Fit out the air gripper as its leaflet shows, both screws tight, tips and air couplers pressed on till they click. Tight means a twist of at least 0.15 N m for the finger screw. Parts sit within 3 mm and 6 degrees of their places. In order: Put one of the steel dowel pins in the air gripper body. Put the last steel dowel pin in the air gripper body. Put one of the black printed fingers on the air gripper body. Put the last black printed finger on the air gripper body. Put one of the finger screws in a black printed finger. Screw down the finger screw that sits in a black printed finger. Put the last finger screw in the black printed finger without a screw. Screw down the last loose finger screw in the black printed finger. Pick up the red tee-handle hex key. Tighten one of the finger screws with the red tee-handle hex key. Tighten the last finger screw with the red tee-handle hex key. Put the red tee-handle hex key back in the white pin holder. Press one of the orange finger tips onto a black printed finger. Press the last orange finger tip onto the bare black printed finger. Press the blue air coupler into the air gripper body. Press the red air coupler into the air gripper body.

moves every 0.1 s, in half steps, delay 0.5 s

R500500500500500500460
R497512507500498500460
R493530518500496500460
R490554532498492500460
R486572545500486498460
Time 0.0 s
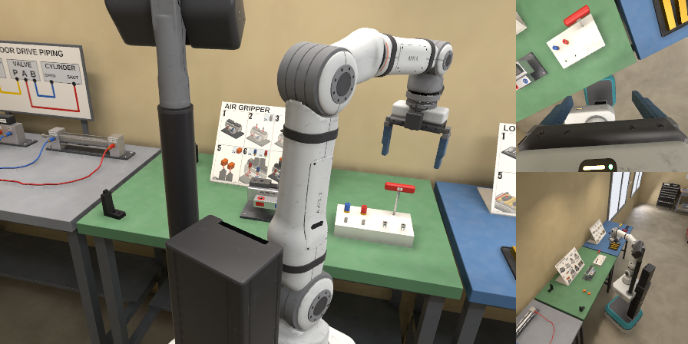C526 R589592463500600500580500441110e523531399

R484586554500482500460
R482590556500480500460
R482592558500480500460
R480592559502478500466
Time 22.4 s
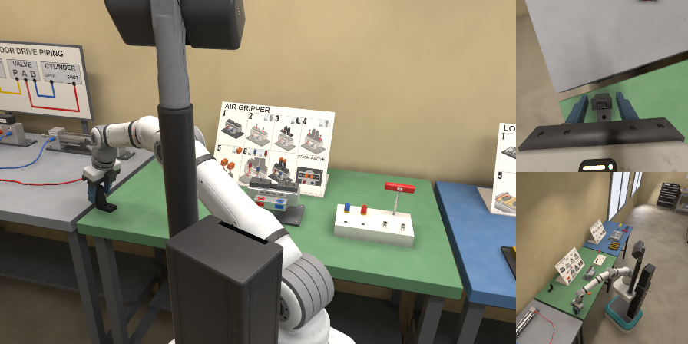C526 R373658530470594516546500589052e457584458

hold
hold
hold
R512480500500508500500
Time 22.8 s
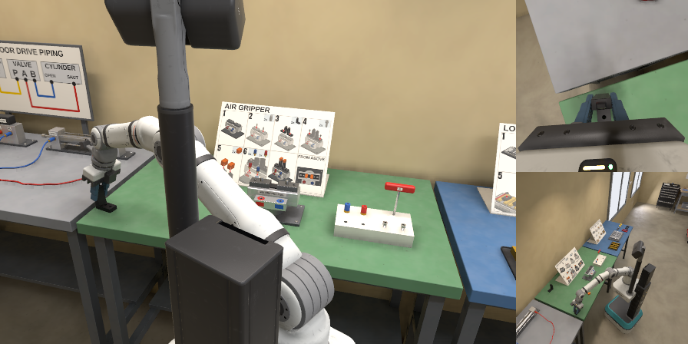C526 R373658530470594516546500589030e457584458

R526458499500516500500
R557444500500530502500
R584446501500542500500
R602450503500554500500
R611452504500562500500
R614458501500568500500
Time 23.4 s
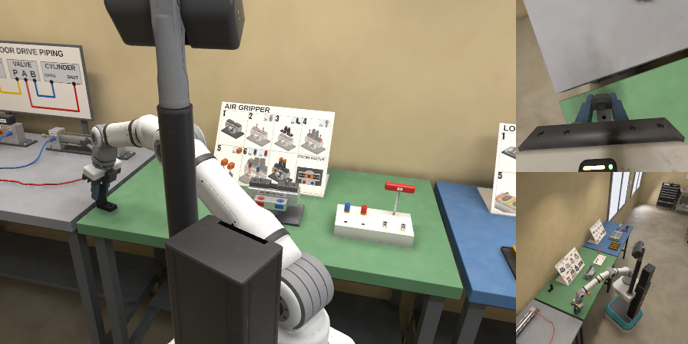C526 R375656530471594517549500587029e457583458

R618462502500572498500
R618464502500576498500
R620466500500578498500
R622466500500580500500
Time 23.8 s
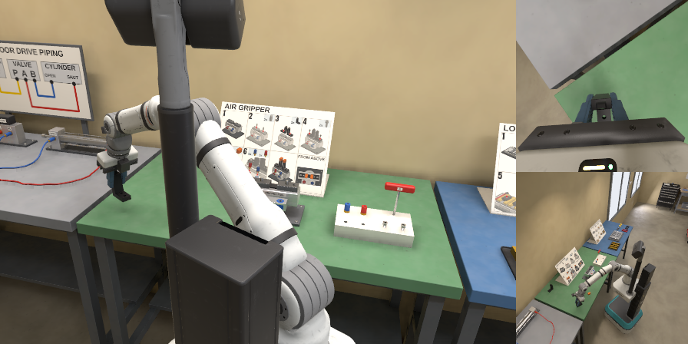C526 R392646530476594525574500568029e466568453

R622466498500582500500
R622468498500586498500
R621472496500586498500
R621474496500586498500
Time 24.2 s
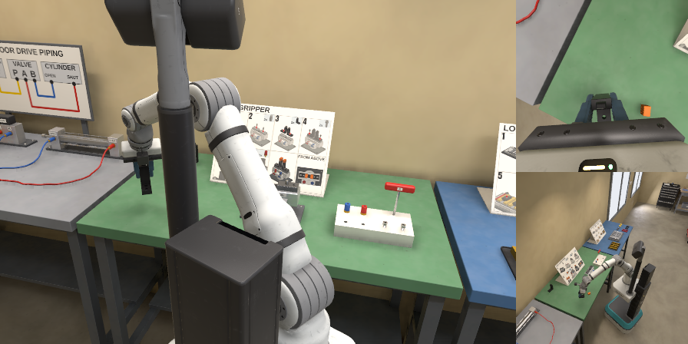C526 R415638531492594533597500523029e477555446

R623472495500584500500
R621474494500582500500
R621476492500580498500
R621478492498578498500
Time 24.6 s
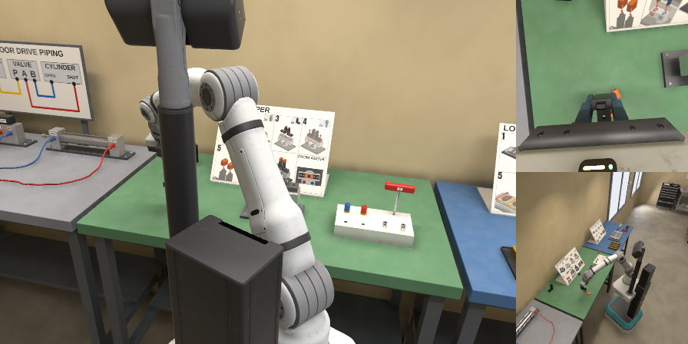C526 R440632530511594532594500466029e486548442

R621478494500576500500
R621482492500572500500
R619486492500566498500
R613492493498560498500
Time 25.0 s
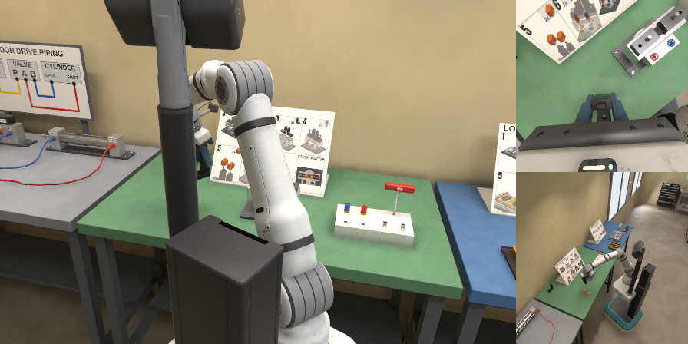C526 R464627529527594521560501420029e494545441

R607498494500552500500
R584508494500540500500
R556514496500526498500
R526512499500514498500
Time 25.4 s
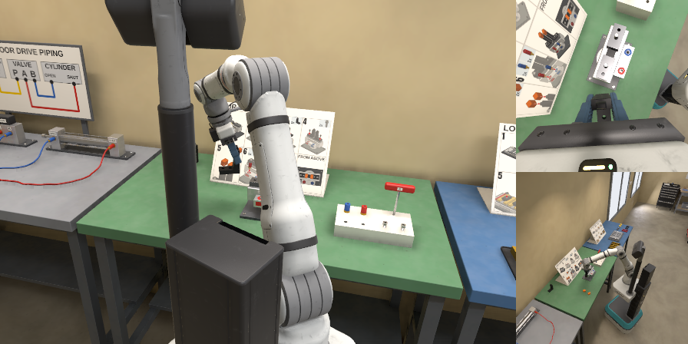C526 R489623527533594505513500401029e502544442

R508506500
hold
hold
hold
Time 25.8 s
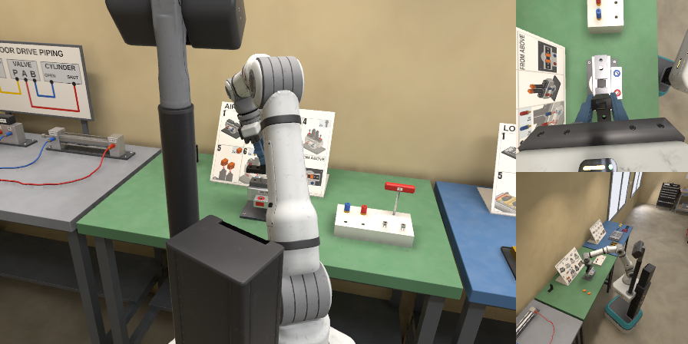C526 R508623526533594493479500402029e509543444

hold
hold
R498506500
R498512500
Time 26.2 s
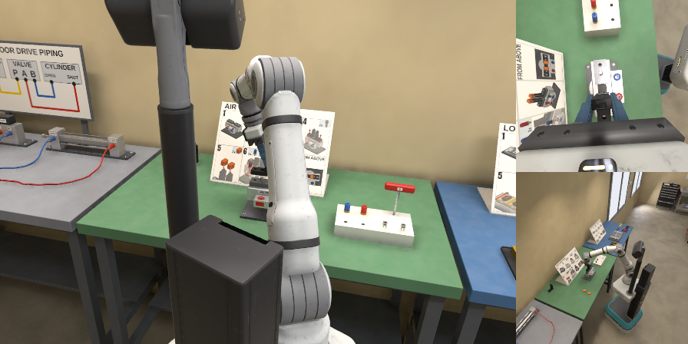C526 R510625526533594491475500403029e510544445

R498514500
R500512500
R500512500
R500512500
hold
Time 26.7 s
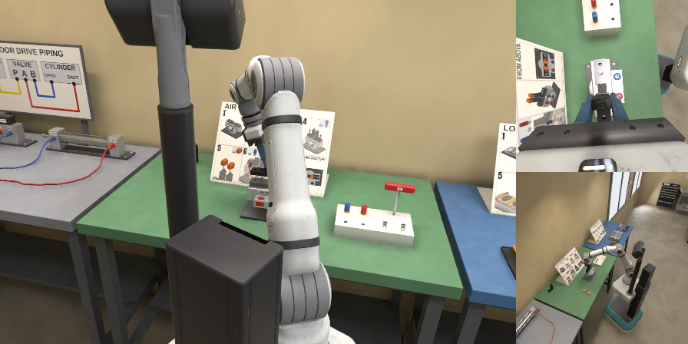C526 R510625526533594492475500403029e510544445

hold
hold
hold
hold
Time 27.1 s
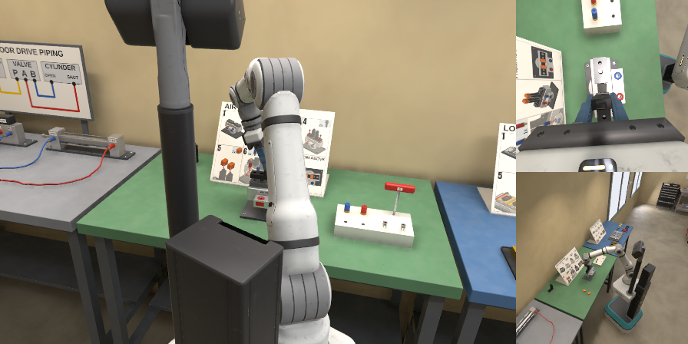C526 R510628526533594491475500403029e510544446

R500504500
R500510500
R500510500
R500506500
hold
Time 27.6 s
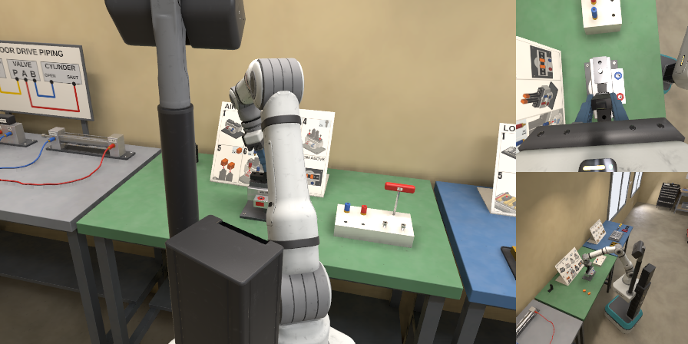C526 R510629526533594491475500403029e510544446

R498502500
hold
hold
R500500500500502500515
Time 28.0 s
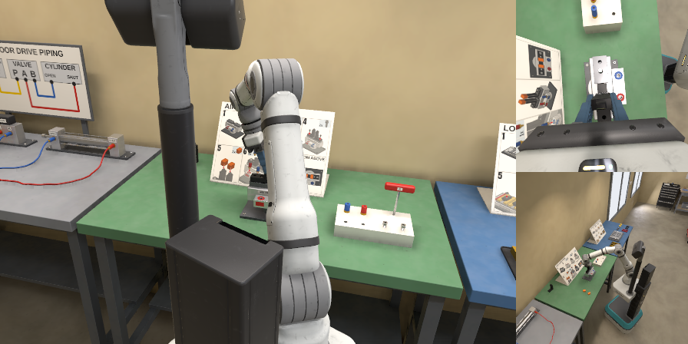C526 R510630526533594491475500403029e510545446

R500500500500502500514
hold
hold
hold
hold
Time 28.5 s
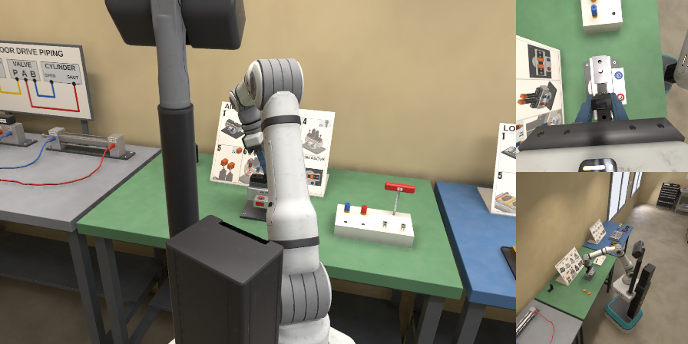C526 R510631526533594491475500403029e510545447

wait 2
R500478498
R500452498
R500426500
R500412500
R500404500
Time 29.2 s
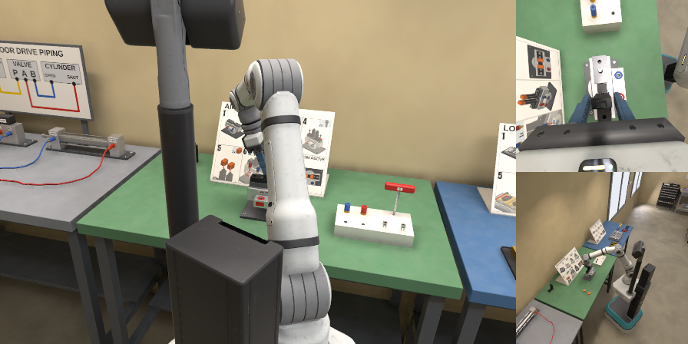C526 R510631526533594491475500403043e510545447

R500400498
R500402498
R500408500
R500424500
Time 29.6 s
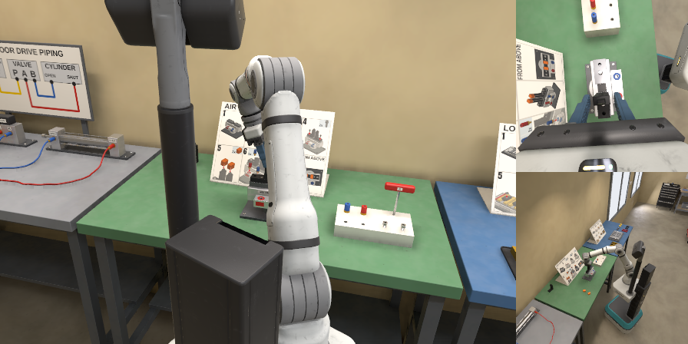C526 R510622526533594491475500403043e510543444

R500444500500500500500
R500470500
hold
hold
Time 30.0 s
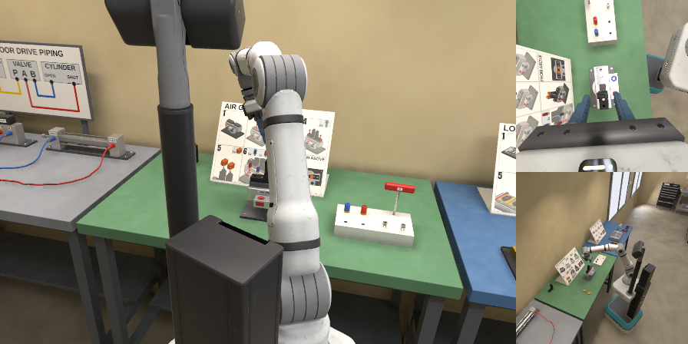C526 R510602526533594491475500403043e511542441

hold
B499500497
B494500486
B488500470
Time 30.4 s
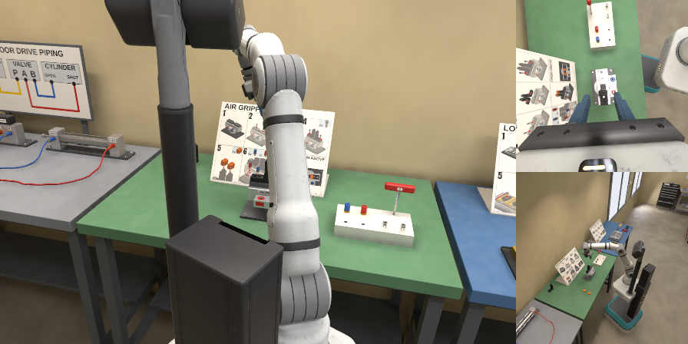C526 R510590526533594491475500403043e511542441

R500498498 B482501451
R504500499 B477501433
B472501417
R502500498 B469501404
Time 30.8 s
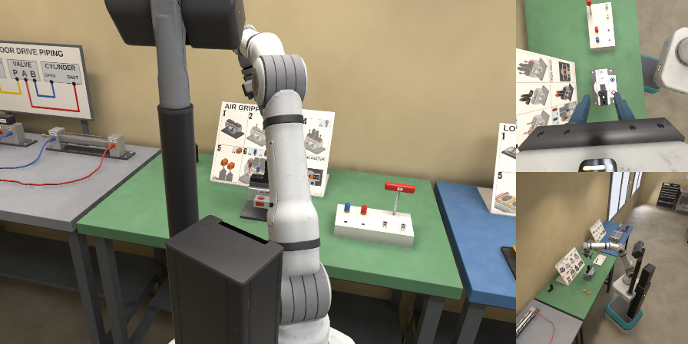C526 R510590526533594491475500403043e511542441

B468501394
R504500499 B468501387
B469502384
B472501389
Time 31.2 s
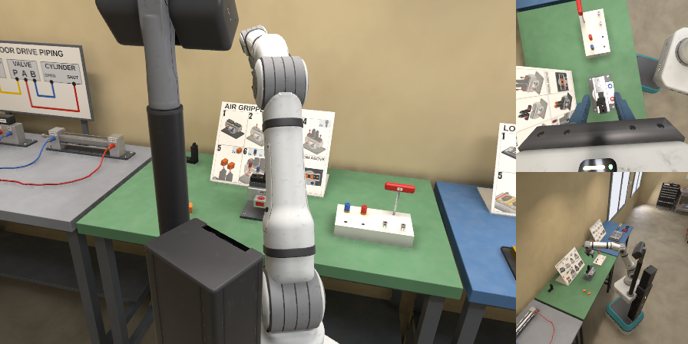C526 R518591520532594488466500406043e511542437

B477501399
B482501411
B488501428
R500500502
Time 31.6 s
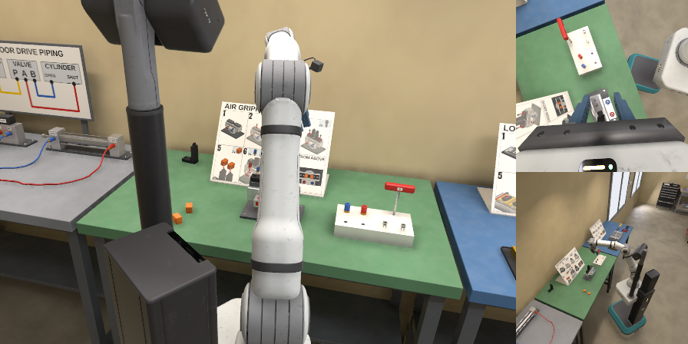C526 R534590508529594483449500414043e511542427

B491502469
R494500503 B481502482
B468501488
B459501490
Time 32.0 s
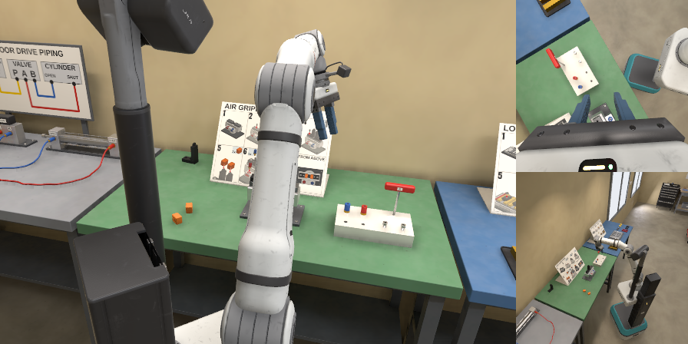C526 R549590495526594478436500423043e513542418

B454501490
R500500502 B454502491
R498500500 B459502492
B468502493
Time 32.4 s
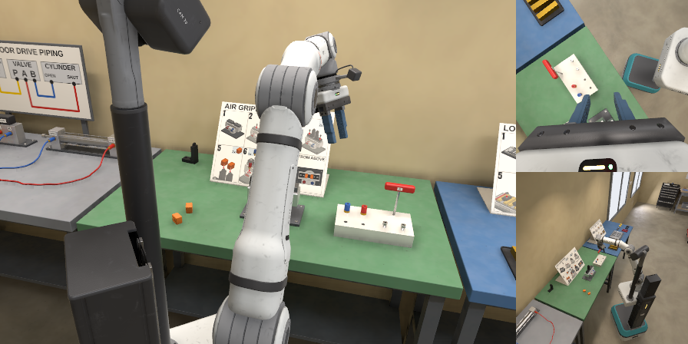C526 R550591490525594476432500427043e512542415

B480502495
B492502498
B498502505
B500502513
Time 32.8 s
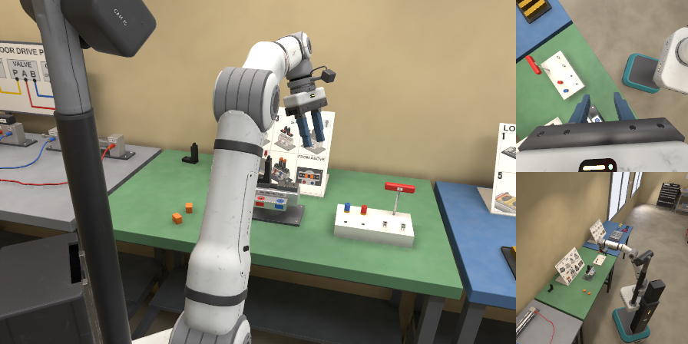C526 R534590481525594476431500427043e496542407

B500502526
R498498500 B501502540
B501502552
R496500501 B502503563
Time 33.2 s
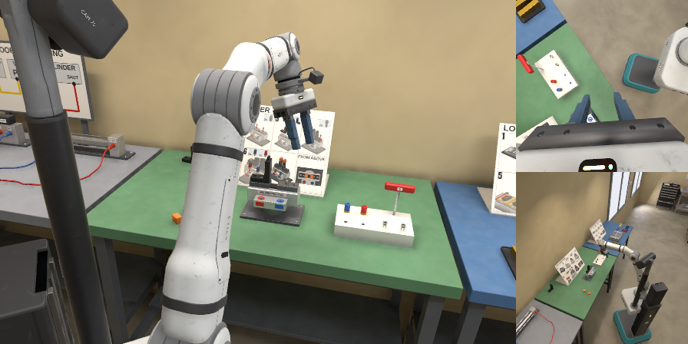C526 R529591478525594476431500428043e488542403

B502503572
R498500500 B502504580
B501505588
R498500500500498500500 B501506596
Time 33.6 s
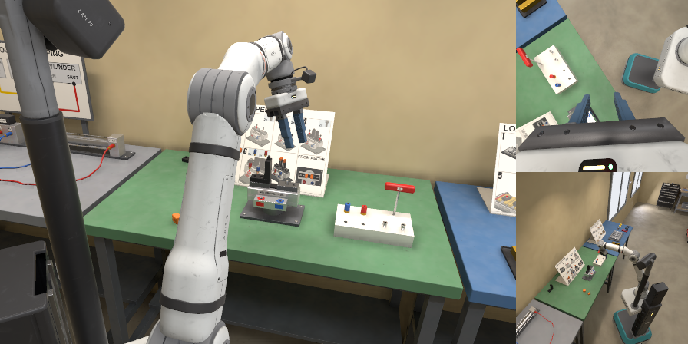C526 R523590481526594477434500425043e487542404

B502507602
B503508607
B503509611
R500500500 B503509613
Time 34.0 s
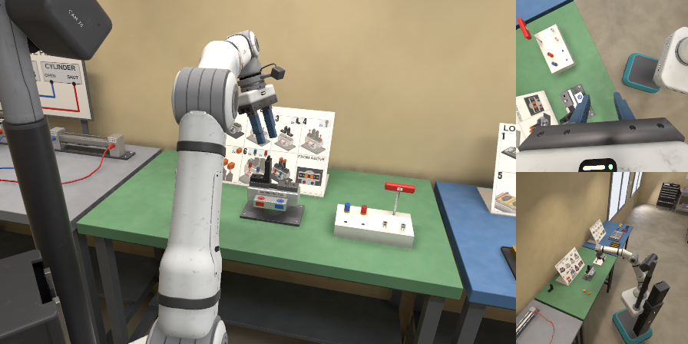C526 R504591488529594481446500416043e480542406

B504511614
B504513610
B501511609
B501512612
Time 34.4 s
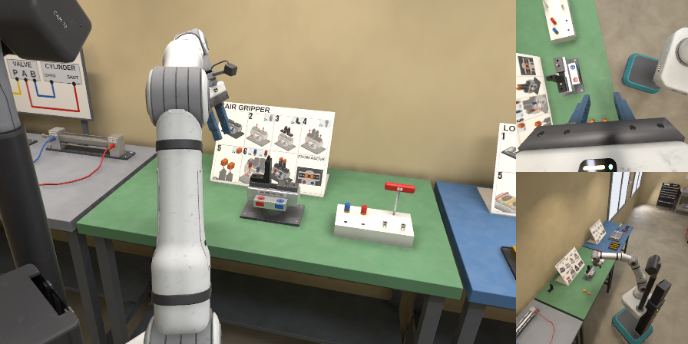C526 R474591493532594488466500406043e469542408

B506518600
R491512518 B503515588
B498510578
B498514583
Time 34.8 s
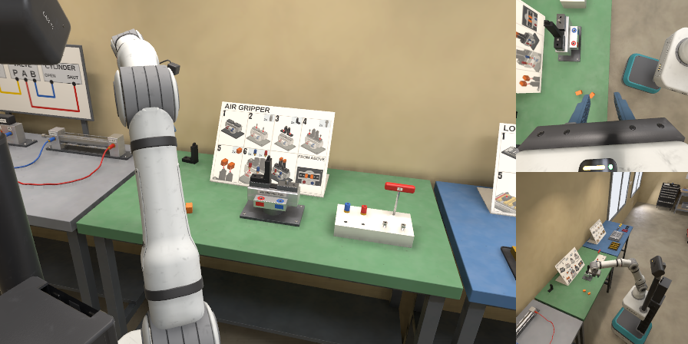C526 R438591492534594496492499400043e455542408

B499517581
B496514579
B499516579
R500498498 B503520564
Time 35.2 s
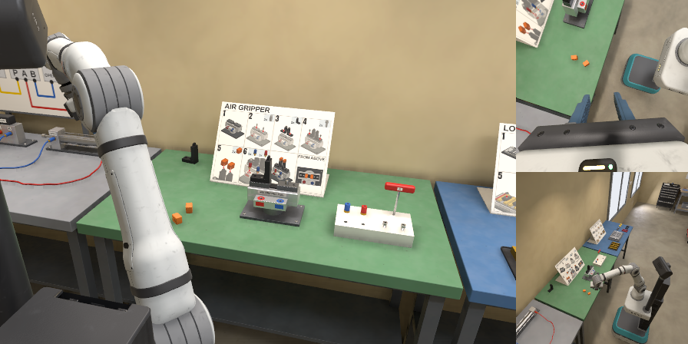C526 R404591482534594506518499402043e441542405

B502517550
R510496500 B501516544
R507492493 B502518536
R493508507 B502518527
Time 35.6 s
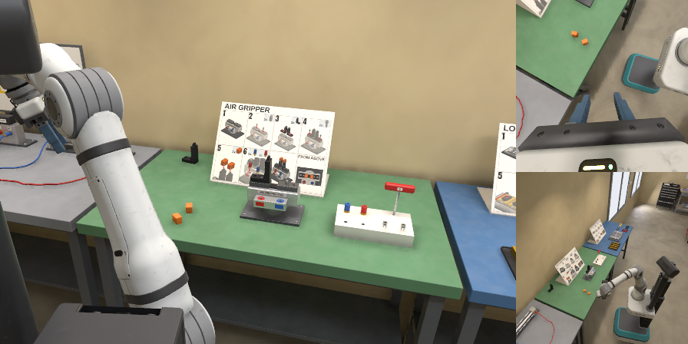C526 R382589465532594513537500407043e433542399

B502518521
R506494497500502502500
hold
R499504504
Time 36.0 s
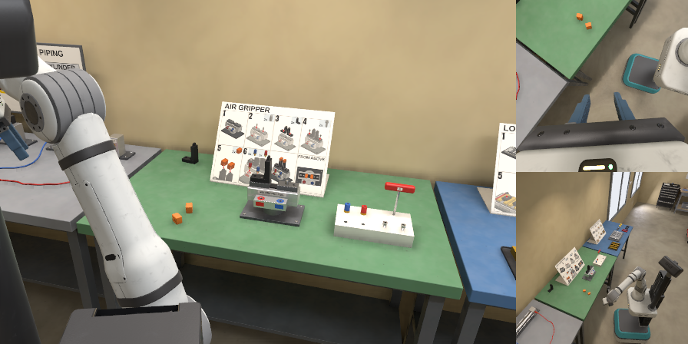C526 R368589455530594517549501413043e427542395

hold
hold
hold
R500500502
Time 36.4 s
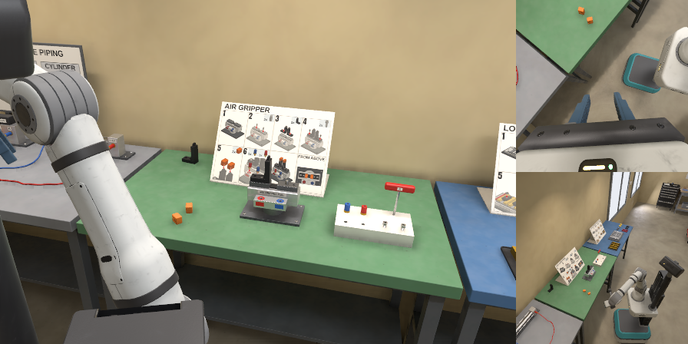C526 R364590452529594518551500414043e425542393

hold
hold
hold
B501500500
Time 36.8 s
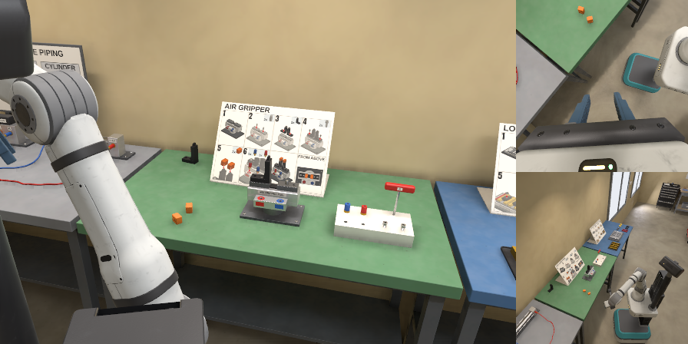C526 R364590452529594517551500414043e425542393

B505500500
B513500500
B523500499
B530499496
B536499494
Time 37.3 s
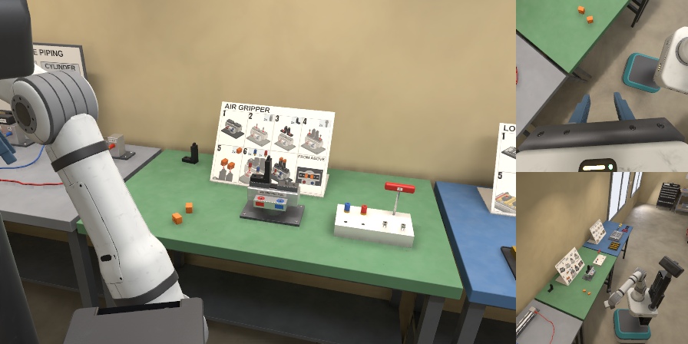C526 R364590452529594517551500414043e425542393

B542498494
B546498493
B550498493
B552498493
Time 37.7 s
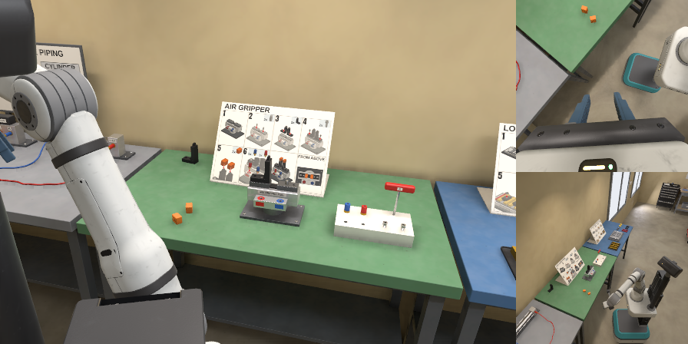C526 R362590456529594518552500415043e424542396

B554497493
B554497493
B553497495
B551497497
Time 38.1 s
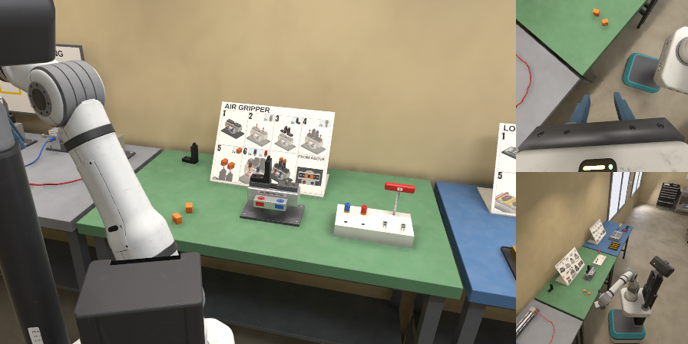C526 R359590473529594518552500415043e421542412

B548497499
B543497501
B537496503
B531496504
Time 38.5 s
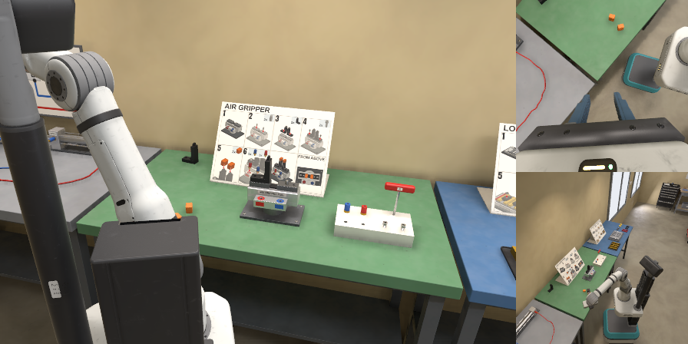C526 R356591496529594517551500414043e418542434

B524496507
B516496509
B508496509
hold
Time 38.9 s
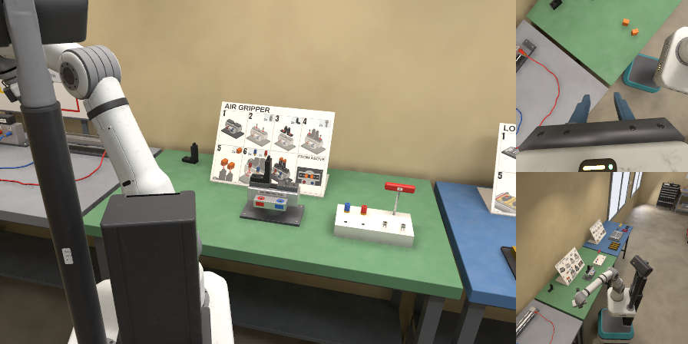C526 R354591516529594517550500414043e415542454

hold
hold
hold
hold
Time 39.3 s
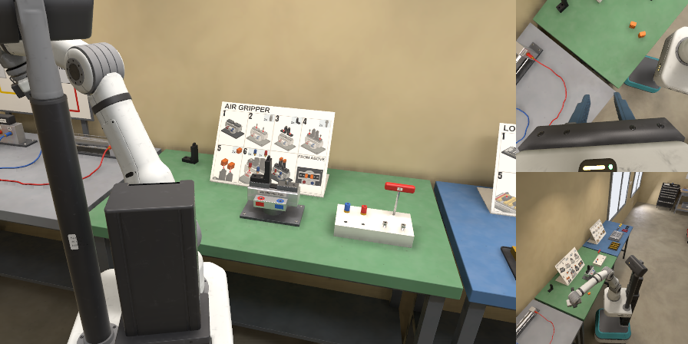C526 R353591524529594517550500413043e414542464

hold
hold
hold
R515508515500502500509 B500500500
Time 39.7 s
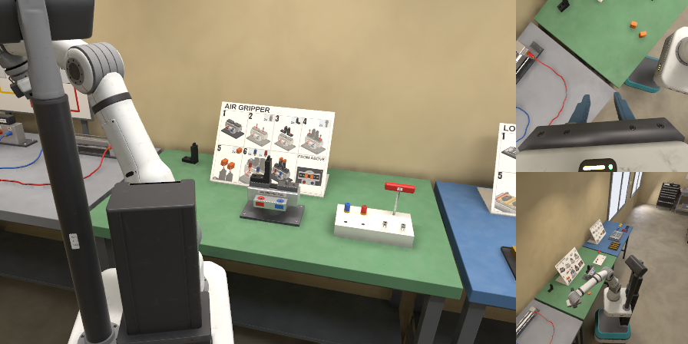C526 R353590524529594517550500414043e414542465

R531518535498506502500
R551530558497512505500
R562534570497516505500
R569536577499518506500
R570540582497520507500
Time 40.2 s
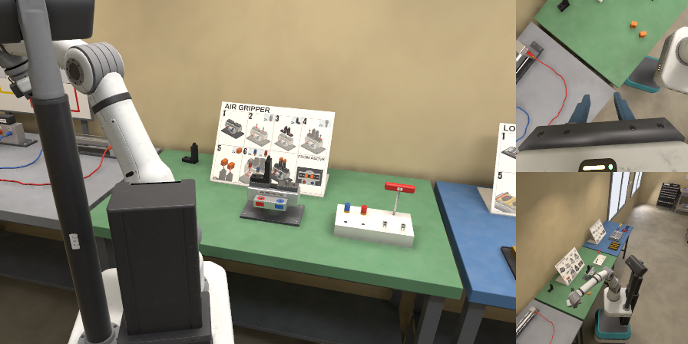C526 R353590524529594517550500414043e414542465

R572538582497522507500
R570538580498522509500
R570538580500524508500
R572538580500524508500
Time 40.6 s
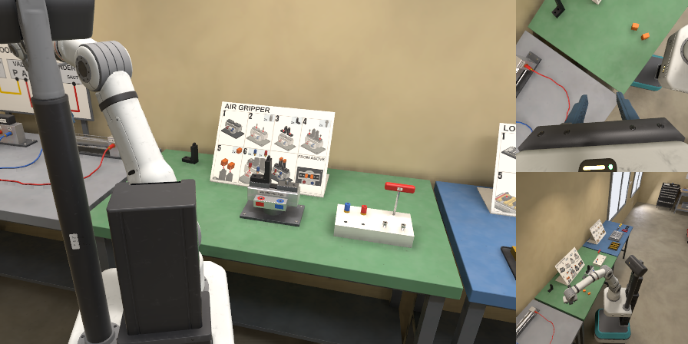C526 R363596536528595513543500410052e417541468

R570536582500526508500
R570536580498526511500
R570536580500526510500
R570538580500526510500
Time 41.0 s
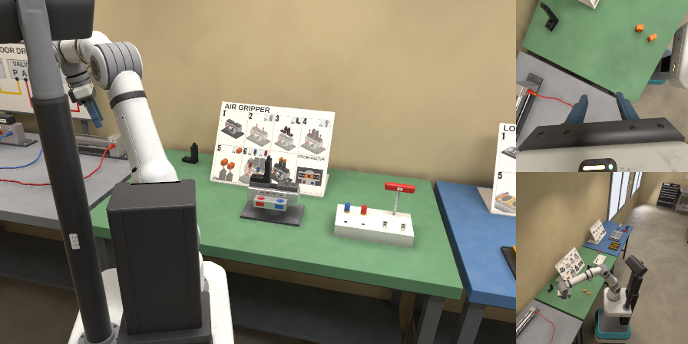C526 R377605552524597507528500404052e421543476

R570538580501526508500
R570538582502526510500
R570538582502526510500
R570540580502524510500
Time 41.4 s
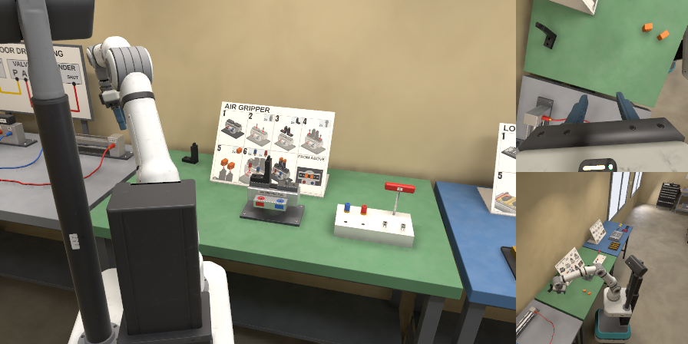C526 R391612569518598501510500401052e425546486

R568542581501524508500
R568542581503524507500
R568544581503522507500
R567548577503520507500
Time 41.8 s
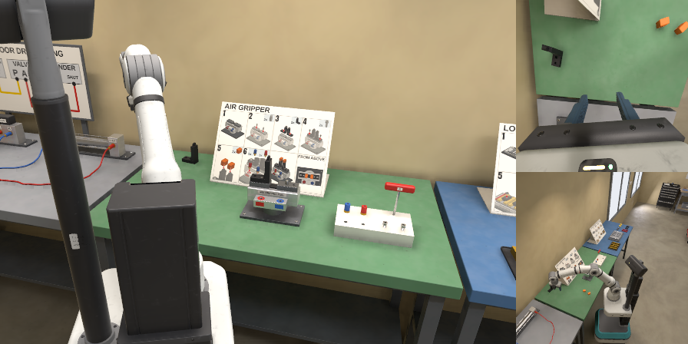C526 R406620586511599499491500400052e430553498

R565552573503518506500
R558554569503516506500
R542548551503512504500
R526540532503508504500
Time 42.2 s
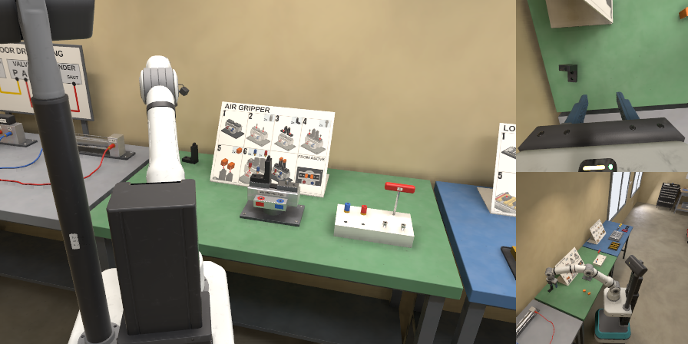C526 R419628603505600498474500403052e436563512

R510524512502504502500
hold
hold
hold
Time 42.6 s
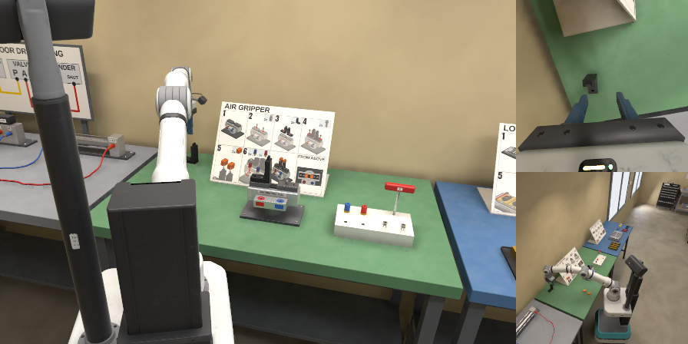C526 R432639617501600499463500407052e442578524

hold
hold
R500500500
hold
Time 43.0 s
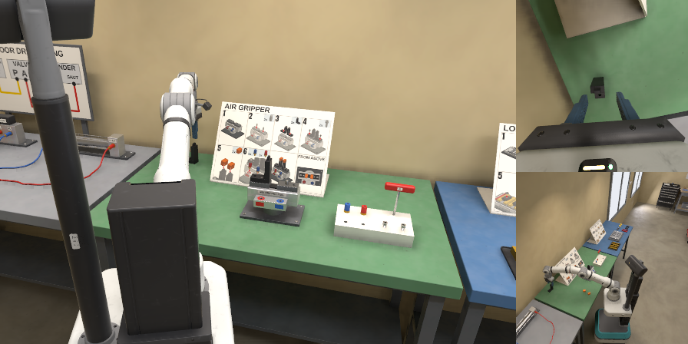C526 R434643620500600500460500408052e444583528

hold
R511514504
R521532506
R520554507
R507562503
R500558500
R500542500
R500522500
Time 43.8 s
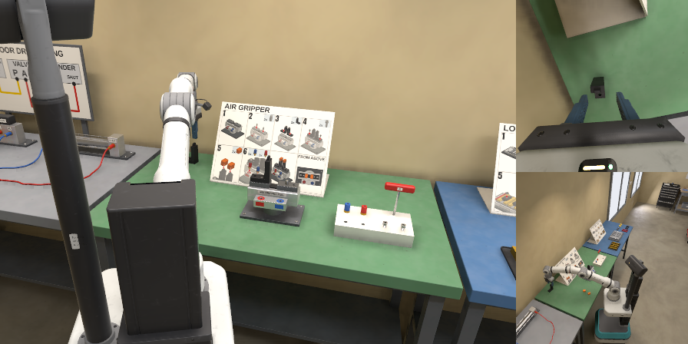C526 R434644620500600500460500408052e444584528

R500508498
hold
hold
hold
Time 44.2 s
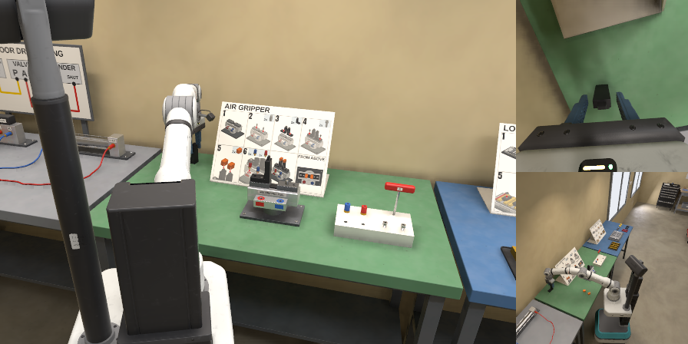C526 R437655621500600500460500408052e445586529

hold
R500498500500500500460
R500498500500500500460
R500500500500500500460
